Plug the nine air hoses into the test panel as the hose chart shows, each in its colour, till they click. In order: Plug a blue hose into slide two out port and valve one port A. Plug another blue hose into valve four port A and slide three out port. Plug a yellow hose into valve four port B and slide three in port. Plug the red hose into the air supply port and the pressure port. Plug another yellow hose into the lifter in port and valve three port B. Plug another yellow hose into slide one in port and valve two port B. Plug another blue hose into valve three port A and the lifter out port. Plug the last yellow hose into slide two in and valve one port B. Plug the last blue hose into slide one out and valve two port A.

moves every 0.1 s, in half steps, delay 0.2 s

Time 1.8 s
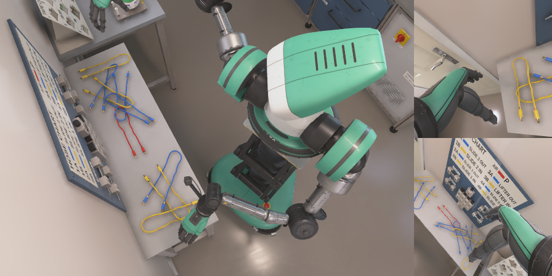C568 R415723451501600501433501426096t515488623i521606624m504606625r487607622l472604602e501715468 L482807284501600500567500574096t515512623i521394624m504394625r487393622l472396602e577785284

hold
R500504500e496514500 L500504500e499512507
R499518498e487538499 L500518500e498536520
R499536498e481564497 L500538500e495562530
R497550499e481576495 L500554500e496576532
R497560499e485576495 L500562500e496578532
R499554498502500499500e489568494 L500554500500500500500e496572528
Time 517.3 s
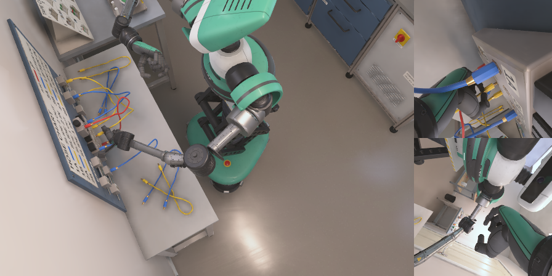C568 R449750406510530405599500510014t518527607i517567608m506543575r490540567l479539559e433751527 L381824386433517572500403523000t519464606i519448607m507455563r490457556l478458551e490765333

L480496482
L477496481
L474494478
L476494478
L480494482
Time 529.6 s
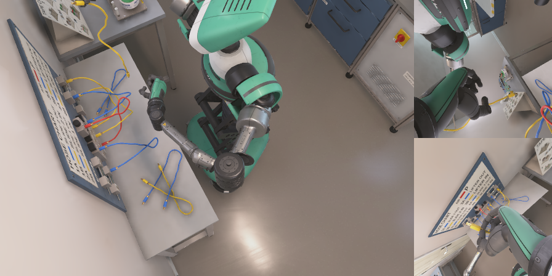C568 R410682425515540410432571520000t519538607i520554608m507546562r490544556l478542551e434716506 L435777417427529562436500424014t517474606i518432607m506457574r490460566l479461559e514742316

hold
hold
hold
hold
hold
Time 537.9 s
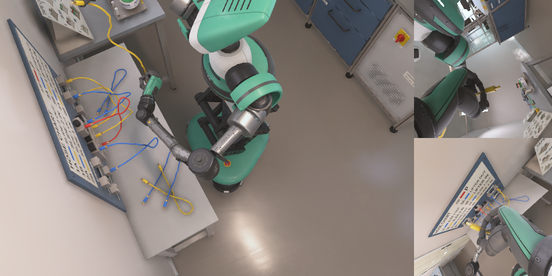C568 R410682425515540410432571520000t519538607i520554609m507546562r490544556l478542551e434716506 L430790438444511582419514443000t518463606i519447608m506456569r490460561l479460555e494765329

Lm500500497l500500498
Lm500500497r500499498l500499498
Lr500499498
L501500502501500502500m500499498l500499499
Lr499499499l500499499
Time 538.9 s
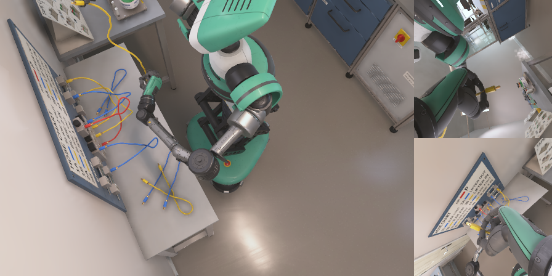C568 R410682425515540410432571520000t519538607i520554609m507546562r490544556l478542551e434716506 L430790438444509582419514443000t518463606i519447608m506455563r490457556l478459551e494766329

hold
R495530489500504496500 L501498471487504510500
R491566478501506491500 L501498439473506520500
R486602465501508487500 L499498408462510529500t501488494i502511493
R483618459502508484500t501514492i502487491 L497500393455514532500t502486492i503513491
R482626456504510483500t501516490i502485489 L498498384450514536500t502484490i503515489e539418475
R482628457503510481500t501518489i503483488e490544517 L497498382448514537500t502482489i503517488e543420482
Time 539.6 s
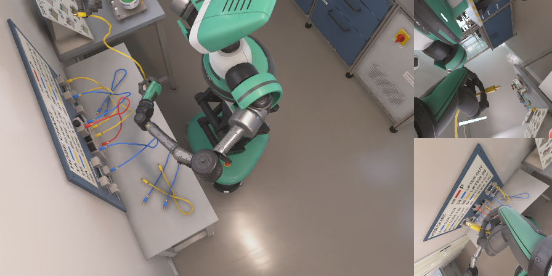C568 R408696420513539409438575523000t519538607i520554609m507546562r490544556l478542551e430725510 L430790425446517583416492447000t518463606i520447608m506455563r490457556l478459551e499754324

R482630457503510481500t502520487i504481487e492540516 L499498382448514537500t502480487i504519486
R482628457503510481500t503522485i505480485 L499496382448516537500t503478485i505520484
R481630458503510481500t503523484i505479484 L500500383448514537500i505520485
R480630456503510481500 L499500382448514537500
R480628456503510481500 L498500380448514537500
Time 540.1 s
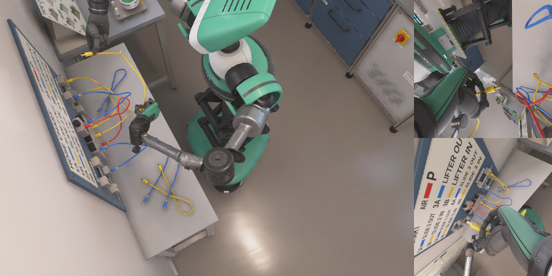C568 R403732408511540409455584531000t518539606i519554608m507546562r490544556l478542551e427736513 L430791392448536577422443474000t518462606i519447607m506455563r490457556l478459551e510738319

R482628456503510481500 L498500380448514537500e548468491
R482628457502512484500 L499500382448514537500e549470493
R482628457502512484500 L499498382448514537500
R483624459502510484500e485528474 L499500382448514537500
R483616459502510484500 L498500384450514536500
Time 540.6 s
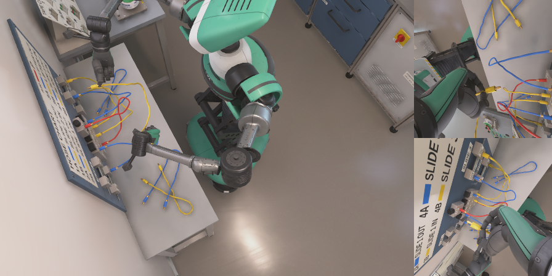C568 R398765397509540409471589536000t518539606i519554608m507546562r490544556l478542551e423745509 L429791362442550565444418514000t518462606i519447608m506455563r490457556l478459551e523731316

R487594469501508487500 L493500393455512532500
R491568478502506490500 L486500408461510527500
R494534490 L470500426473506518500e504516494
Rt502519487i504482487 L454500441485502511500e476514499
R498500501t501515491i503485491m500500499r500500499l500500499 L446500457493500505500
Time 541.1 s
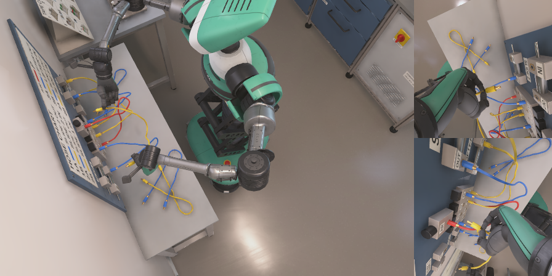C568 R395786390508541409482590539000t518539606i519554608m507546562r490544556l478542551e420751503 L427792338435555553467417545000t519462606i519447608m506455563r490457556l478459551e532733314

Rt501511493i503489493 L448498469
Ri502489493 L468500485498500501500
Rt501511493l501500500
L500498500
Lt502482489i504518488m500500499
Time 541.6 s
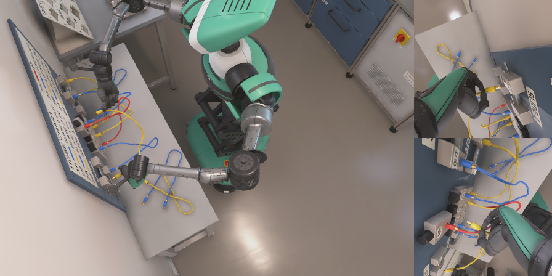C568 R395787390508541409482590539000t519538607i519554609m507546561r490544555l477542550e420751503 L416792329434555551470418550000t519462606i519447608m506455563r490457556l478459551e524734315

Lt501486492i503514491m500499498r500499499l500499499
Lt500490495i502511494m500499499
Rm500499501r500500501l500500501 Lt500489494
R498500501 Lm500500501
hold
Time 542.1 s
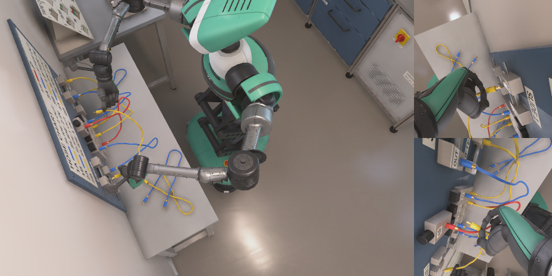C568 R395787390508541409482590539000t519538607i520554609m507546561r490544555l478542550e420751503 L416792329434555551470418550000t519463607i519447608m506454561r490457555l478458550e525734315

hold
Lr500500501l500501501
hold
hold
hold
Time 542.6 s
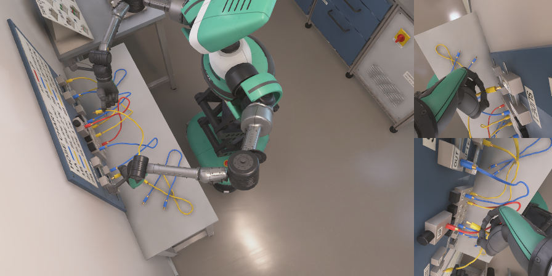C568 R395787390508541409482590539000t519538607i520554609m507545562r490544556l478542551e420751503 L416792329434555551470418550000t519463607i520447608m506454562r490457556l478458551e525734315

hold
hold
hold
hold
hold
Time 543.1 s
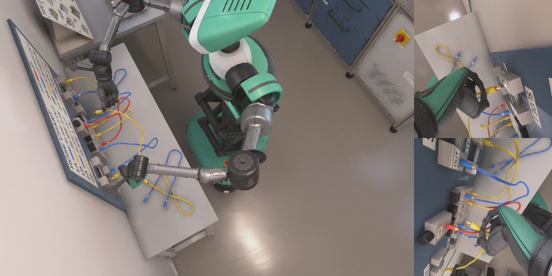C568 R395787390508541409482590539000t519538607i520554609m507545562r490544556l478542551e420751503 L416792329434555551470418550000t519463607i520447608m506454562r490457556l478458551e525734315

hold
hold
hold
hold
hold
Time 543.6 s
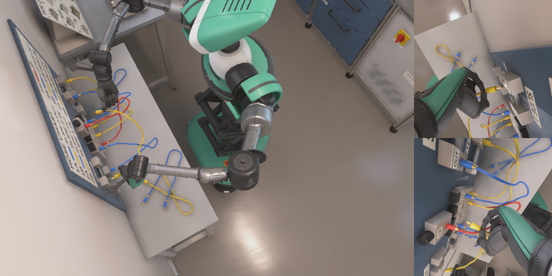C568 R395787390508541409482590539000t519538607i520554609m507545562r490544556l478542551e420751503 L416792329434555551470418550000t519463607i520447608m506454562r490457556l478458551e525734315

hold
hold
hold
hold
hold
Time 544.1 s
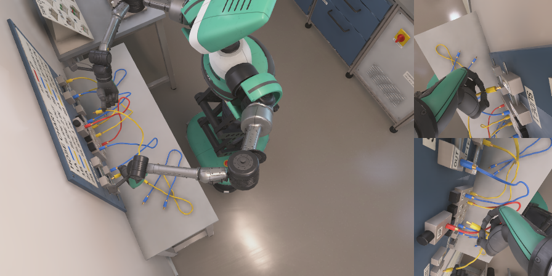C568 R395787390508541409482590539000t519538607i520554609m507545562r490544556l478542551e420751503 L416792329434555551470418550000t519463607i520447608m506454562r490457556l478458551e525734315

hold
hold
hold
hold
hold
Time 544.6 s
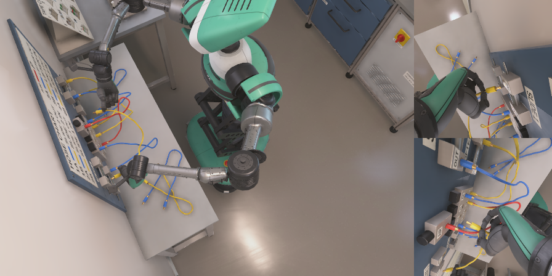C568 R395787390508541409482590539000t519538607i520554609m507545562r490544556l478542551e420751503 L416792329434555551470418550000t519463607i520447608m506454562r490457556l478458551e525734315

hold
hold
hold
hold
hold
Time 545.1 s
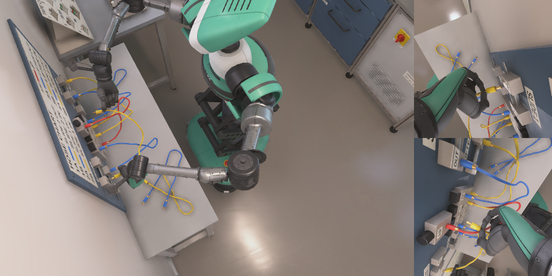C568 R395787390508541409482590539000t519538607i520554609m507545562r490544556l478542551e420751503 L416792329434555551470418550000t519463607i520447608m506454562r490457556l478458551e525734315

hold
hold
hold
hold
hold
